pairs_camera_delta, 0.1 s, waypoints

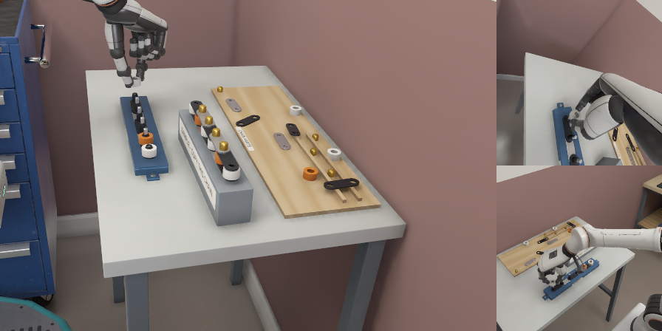R -261 -206 1199, -1 88 48, 40 -44 81, 11, tips 22 44 176, 22 89 178, 10 64 89, -15 61 80, -31 60 72. Base. Camera 1392, 8 -86 -51

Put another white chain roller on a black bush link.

position x=+1 y=+1 z=+0 rotation rx=+0.0 ry=-0.2 rz=+0.0 grip=-11 thumb thumb_x=+1 thumb_y=+9 thumb_z=-2 index index_x=+1 index_y=-8 index_z=-3 middle middle_x=+0 middle_y=+0 middle_z=+0 ring ring_x=+0 ring_y=+0 ring_z=+0 little little_x=+1 little_y=+0 little_z=+0 | base forward=+0 left=+0 turn_left=+0.0
